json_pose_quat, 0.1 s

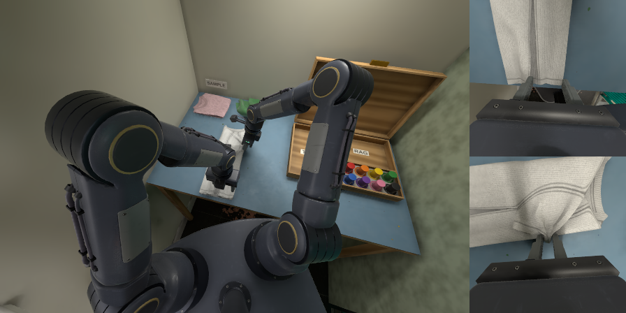R 511 -198 26, 8 15 -99, 86 -51 0, 20. L 318 -51 60, 0 0 -100, -51 -86 0, 59. Base. Head -15 57. Camera 40 -19 705, 52 -14 -84, -26 -97 0
{"right": {"position": [0.511, -0.198, 0.026], "rotation": [0.045, -0.865, -0.495, -0.074], "gripper": 0.020}, "left": {"position": [0.318, -0.051, 0.060], "rotation": [0.000, -0.965, 0.262, 0.002], "gripper": 0.059}, "base": [0.000, 0.000, 0.000], "head": [-0.261, 0.995]}

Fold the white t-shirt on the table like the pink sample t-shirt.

{"right": {"position": [0.512, -0.198, 0.026]}, "head": [-0.259, 0.995]}
